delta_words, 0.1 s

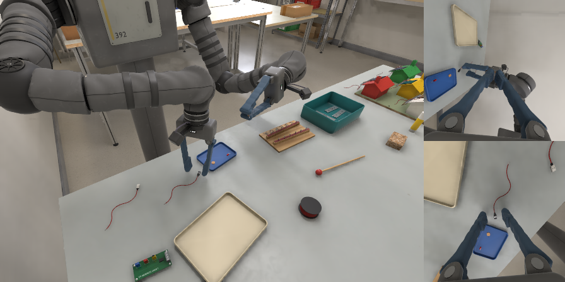R -49 483 429, -4 99 -13, -95 0 30, 37. L 93 330 490, -65 20 -73, -21 -97 -8, 3. Camera 1327, -1 66 75, 100 1 0

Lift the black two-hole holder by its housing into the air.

R right 0 tipaway 0 open 1 L right 5 up 8 tipaway 7 ccw 3 tipleft 9 close 3
